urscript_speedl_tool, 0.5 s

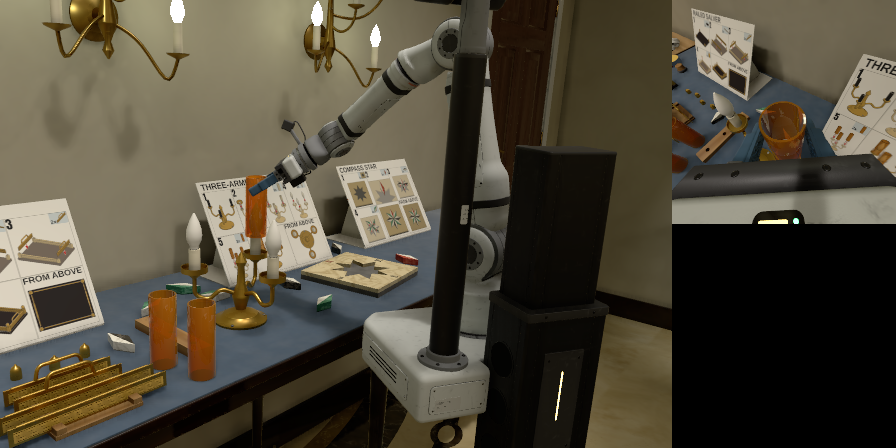R -178 257 1420, -83 56 4, 4 -2 100, 51. Base. Camera 1333, 1 23 97, 100 -4 0

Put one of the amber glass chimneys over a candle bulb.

speedl(in_tool([-0.047, -0.002, 0.031, 0.00, 0.00, 0.00]), a=5)
rq_move(149)
set_base([0.000, 0.000, 0.000])
